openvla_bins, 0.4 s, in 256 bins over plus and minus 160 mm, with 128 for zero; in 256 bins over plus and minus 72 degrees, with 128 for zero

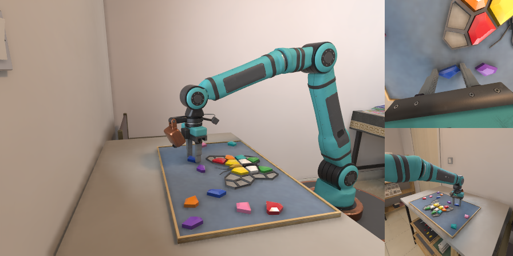R 5 107 875, 0 97 25, 50 22 -84, 53. Camera 355, 0 -97 -26

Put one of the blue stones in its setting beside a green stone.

132 108 123 128 127 128 99
